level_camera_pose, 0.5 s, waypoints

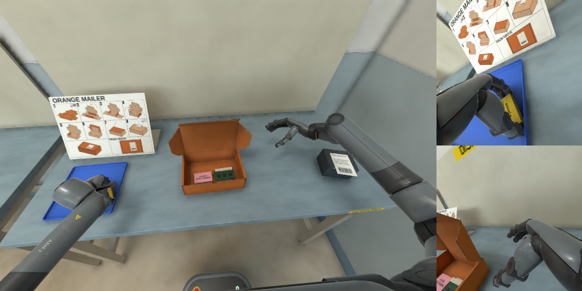R 240 477 502, -79 61 -8, -19 -12 97, 83, tips 17 -3 124, 28 96 125, 6 97 125, -17 96 121. L -459 624 309, 0 100 0, 55 0 -84, 66, tips 17 -3 124, 27 -85 125, 6 -86 124, -16 -85 121. Base. Camera 1495, 0 73 68, 100 0 0
R560619376421561492481488597083t500500500i500500500m500500500r500500500 L385656327500600500555500416066t500500500i500500500m500500500r500500500 B500500500

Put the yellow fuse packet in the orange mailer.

L385649327500600500555500416050t500486500i499509500m500504500r500502500
